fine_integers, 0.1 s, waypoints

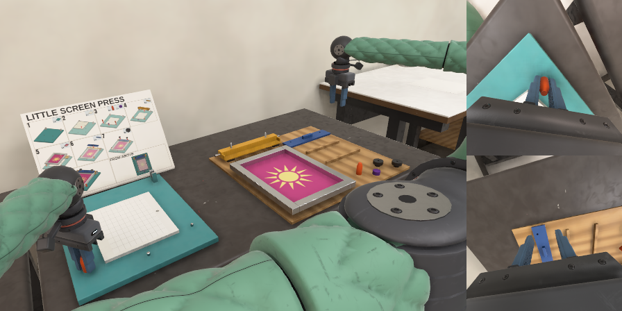R 885 -440 890, 0 0 -100, -100 -8 0, 44. L 590 580 774, 0 0 -100, 74 67 0, 17. Base. Camera -90 522 1322, 80 -40 -45, -46 -88 -5
88456,-44000,88979,-23056,21316,-30,4351,58998,58004,77439,-12698,-28723,-47,1694,0,0,0

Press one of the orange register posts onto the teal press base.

88423,-44059,88987,-23174,21196,-3,4350,59027,57977,77638,-12695,-28726,51,3994,3,-2,-6
